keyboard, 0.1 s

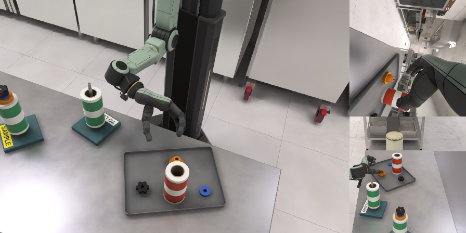R 20 806 661, 22 48 -85, 97 -5 22, 83, tips 19 5 149, 28 107 150, 6 107 150, -16 108 145. Camera 917, 5 73 68, 100 -7 0

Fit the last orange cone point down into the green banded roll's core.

> d11 f8 s11 i1 q1 x1
